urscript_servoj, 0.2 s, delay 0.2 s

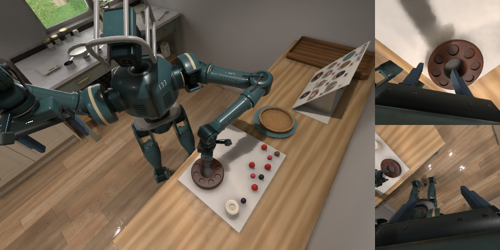R joints -4 136 43 96 -36 110 -143, 311 -277 469, 0 0 -100, 0 -100 0, 110. L joints 96 42 -106 120 -92 78 -46, 374 138 77, 0 0 -100, 82 -57 0, 68. Torso joints 415. Base. Camera 698 -22 833, -58 16 -80, 40 91 -11
servoj([-0.0716, 2.3800, 0.7465, 1.6779, -0.6278, 1.9123, -2.5022]) # right
rq_move(0) # right
servoj([1.6738, 0.7260, -1.8433, 2.0970, -1.6118, 1.3573, -0.8070]) # left
rq_move(98) # left
set_torso([0.415])
set_base([0.000, 0.000, 0.0000])

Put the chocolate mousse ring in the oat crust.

servoj([1.6085, 0.7137, -1.8854, 2.0861, -1.7074, 1.3118, -0.7836]) # left
set_base([0.000, 0.000, 0.0001])
